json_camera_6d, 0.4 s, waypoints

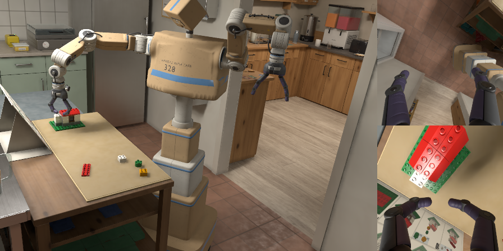R -670 -56 1881, -8 92 39, 94 20 -27, 30, tips 0 -24 130, 0 23 130. L 354 -133 1565, -9 92 39, -93 -22 30, 126, tips 0 75 146, 0 -74 147. Base. Camera 831, 9 -92 -38
{"right": {"position": [-0.670, -0.056, 1.881], "rotation": [0.325, -0.344, 0.881, 0.942, 0.196, -0.271], "gripper": 0.030, "thumb": [0.000, -0.024, 0.130], "index": [0.000, 0.023, 0.130]}, "left": {"position": [0.354, -0.133, 1.565], "rotation": [-0.360, 0.332, -0.872, -0.929, -0.216, 0.301], "gripper": 0.126, "thumb": [0.000, 0.075, 0.146], "index": [0.000, -0.074, 0.147]}, "base": [0.000, 0.000, 0.000]}

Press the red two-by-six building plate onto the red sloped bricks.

{"right": {"position": [-0.673, -0.048, 1.882], "rotation": [0.258, -0.353, 0.899, 0.962, 0.177, -0.207], "gripper": 0.030, "thumb": [0.000, -0.024, 0.130], "index": [0.000, 0.023, 0.131]}, "left": {"position": [0.354, -0.133, 1.565], "rotation": [-0.360, 0.331, -0.872, -0.929, -0.217, 0.301], "gripper": 0.126, "thumb": [0.000, 0.075, 0.146], "index": [0.000, -0.074, 0.147]}, "base": [0.000, 0.000, -0.001]}
